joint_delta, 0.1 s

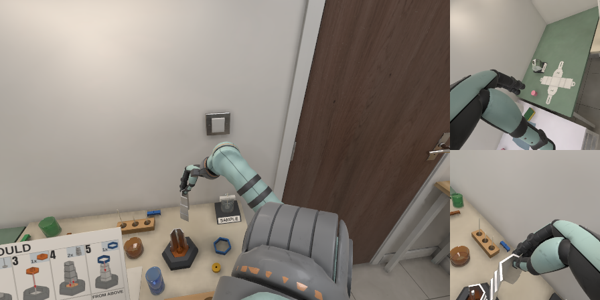R joints -13 33 39 118 77 -93 58, 336 -501 257, 28 37 -89, 80 -60 0, 0, tips 13 34 105, 21 44 105, 6 45 105. L joints -34 93 73 110 134 -108 51, 306 468 559, 0 0 -100, -100 0 0, 81, tips 13 10 103, 18 -89 104, 3 -90 105. Torso joints 395. Base. Head -67 33. Camera 31 -82 747, 32 -77 -56, -92 -39 1

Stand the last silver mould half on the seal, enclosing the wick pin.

R508534499452625486381500t504518493i497492496m499492496 L500500500500499501500500 B500500500 E500500
